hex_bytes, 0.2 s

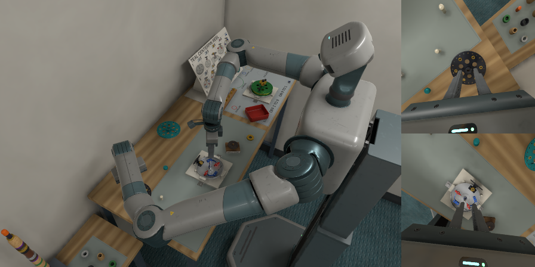R 40 1024 830, 0 100 0, 0 0 100, 24. L -288 1091 685, 0 100 1, -86 0 -51, 34. Base. Camera 1139, 0 73 68, 100 1 0

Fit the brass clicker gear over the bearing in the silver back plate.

6CFA5F7827FE7B2800D0B800800800800800800BB6800800800
